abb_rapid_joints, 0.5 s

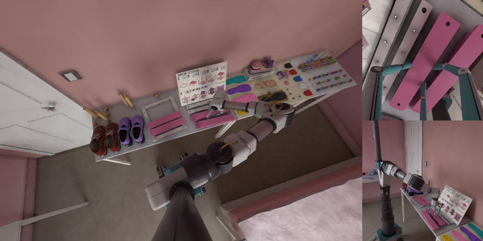R joints 66 87 -101 120 69 -60 -133, 365 -479 30, 0 0 -100, -99 16 0, 63, tips 0 -42 199, 29 20 198, -29 20 198. Torso joints 409. Base. Camera 35 -36 1148, 32 -15 -93, -44 -90 0
MoveAbsJ [66.2,87.4,-101.3,119.6,69.2,-60.1,-132.6], vmax, fine, tool0;
g_MoveTo 62.6;
Set_thumb [0.0,-42.0,198.9];
Set_index [29.0,20.3,198.3];
Set_middle [-29.5,20.2,198.3];
Set_torso [408.7];
Set_base [0.0,0.0,0.0];

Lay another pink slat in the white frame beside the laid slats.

g_MoveTo 42.9;
Set_thumb [0.0,-24.3,196.4];
Set_index [23.3,5.4,196.6];
Set_middle [-23.1,5.0,196.8];
